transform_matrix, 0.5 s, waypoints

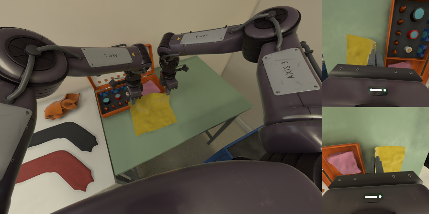R 574 -190 114, 0 0 -100, -99 -15 0, 3. L 554 11 125, -3 20 -98, 99 15 0, 2. Base. Head -16 54. Camera 128 -22 640, 56 -16 -82, -27 -96 0
right matrix: 0.152 -0.988 0.000 0.574 -0.988 -0.152 -0.002 -0.190 0.002 0.001 -1.000 0.114; gripper: 0.003
left matrix: -0.146 0.989 -0.033 0.554 0.969 0.149 0.196 0.011 0.199 -0.003 -0.980 0.125; gripper: 0.002
base: 0.000 0.000 0.000
head: -0.278 0.949

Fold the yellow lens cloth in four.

right matrix: 0.104 -0.989 0.107 0.542 -0.995 -0.104 0.010 -0.191 0.001 -0.107 -0.994 0.094; gripper: 0.006
left matrix: -0.120 0.990 0.079 0.529 0.969 0.099 0.224 0.016 0.214 0.103 -0.971 0.101; gripper: 0.000
head: -0.280 0.949
